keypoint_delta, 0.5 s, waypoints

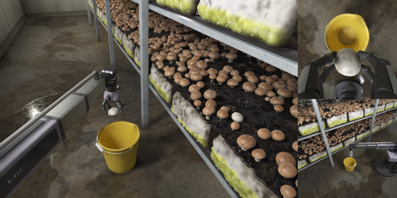R -206 722 995, 0 100 0, 95 0 -31, 49, tips 19 -32 147, 18 34 147, -18 33 147, -18 -36 146. Camera 1193, 0 54 84, 100 0 0

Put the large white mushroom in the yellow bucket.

R500633500514501496486501505t500504499i500494499m500494499r500508499
